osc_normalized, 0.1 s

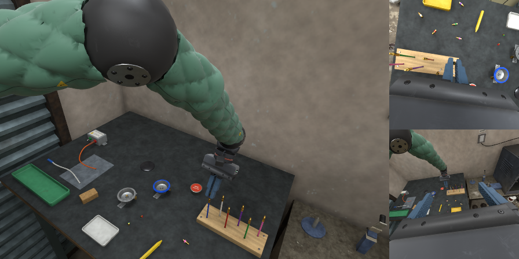R 635 -121 560, 53 78 -34, 83 -55 5, 110. L 789 342 147, -31 -39 -87, -76 65 -1, 7. Camera 648 -154 727, 12 83 -54, 99 -11 6

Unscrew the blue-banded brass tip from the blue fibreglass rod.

[0.000, 0.000, 0.000, 0.000, 0.000, 0.000, -1.00, -0.001, -0.002, 0.002, -0.002, 0.000, 0.352, 1.00]
